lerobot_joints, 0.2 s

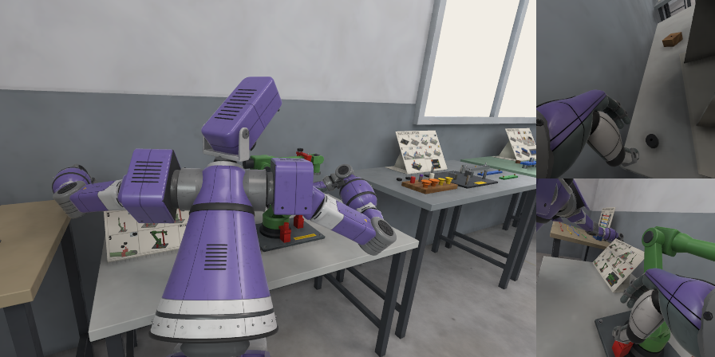R joints 27 60 28 116 122 -90 -39, 353 -274 190, -14 40 -91, 37 87 33, 41, tips 15 19 124, 24 75 125, 6 75 126, -10 40 66. L joints 78 68 -28 53 103 -75 -60, 530 539 96, 2 -8 -100, -84 54 -6, 44, tips 15 -18 124, 23 -76 125, 7 -76 125, -10 -40 66. Torso joints 286. Base. Camera -663 -69 614, 96 -7 -29, -6 -100 4
{"right_j1.pos": 27.0, "right_j2.pos": 59.8, "right_j3.pos": 27.8, "right_j4.pos": 115.9, "right_j5.pos": 122.0, "right_j6.pos": -90.4, "right_j7.pos": -38.8, "right_grip.pos": 43, "right_thumb_x.pos": 14.7, "right_thumb_y.pos": 18.7, "right_thumb_z.pos": 124.4, "right_index_x.pos": 24.1, "right_index_y.pos": 74.6, "right_index_z.pos": 125.0, "right_middle_x.pos": 6.5, "right_middle_y.pos": 74.6, "right_middle_z.pos": 125.6, "right_ring_x.pos": -9.9, "right_ring_y.pos": 40.3, "right_ring_z.pos": 65.9, "left_j1.pos": 78.2, "left_j2.pos": 68.1, "left_j3.pos": -27.7, "left_j4.pos": 52.8, "left_j5.pos": 103.1, "left_j6.pos": -75.0, "left_j7.pos": -60.2, "left_grip.pos": 46, "left_thumb_x.pos": 15.4, "left_thumb_y.pos": -17.5, "left_thumb_z.pos": 124.1, "left_index_x.pos": 23.5, "left_index_y.pos": -76.3, "left_index_z.pos": 125.4, "left_middle_x.pos": 6.5, "left_middle_y.pos": -76.2, "left_middle_z.pos": 125.2, "left_ring_x.pos": -10.1, "left_ring_y.pos": -40.4, "left_ring_z.pos": 65.8, "t1.pos": 285.7, "forward.pos": 0.0, "left.pos": 0.0, "turn_left.pos": 0.0}

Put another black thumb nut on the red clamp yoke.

{"right_j1.pos": 27.0, "right_j2.pos": 59.8, "right_j3.pos": 27.8, "right_j4.pos": 116.0, "right_j5.pos": 122.0, "right_j6.pos": -90.4, "right_j7.pos": -38.8, "right_grip.pos": 43, "right_thumb_x.pos": 14.6, "right_thumb_y.pos": 19.0, "right_thumb_z.pos": 124.4, "right_index_x.pos": 24.1, "right_index_y.pos": 74.7, "right_index_z.pos": 124.9, "right_middle_x.pos": 6.5, "right_middle_y.pos": 74.7, "right_middle_z.pos": 125.6, "right_ring_x.pos": -9.9, "right_ring_y.pos": 40.6, "right_ring_z.pos": 65.4, "left_j1.pos": 70.0, "left_j2.pos": 68.3, "left_j3.pos": -25.8, "left_j4.pos": 57.2, "left_j5.pos": 105.4, "left_j6.pos": -66.1, "left_j7.pos": -56.0, "left_grip.pos": 46, "left_thumb_x.pos": 15.5, "left_thumb_y.pos": -17.3, "left_thumb_z.pos": 124.1, "left_index_x.pos": 23.5, "left_index_y.pos": -76.3, "left_index_z.pos": 125.4, "left_middle_x.pos": 6.8, "left_middle_y.pos": -76.0, "left_middle_z.pos": 125.1, "left_ring_x.pos": -10.1, "left_ring_y.pos": -40.5, "left_ring_z.pos": 65.6, "t1.pos": 285.7, "forward.pos": 0.0, "left.pos": 0.1, "turn_left.pos": 0.0}
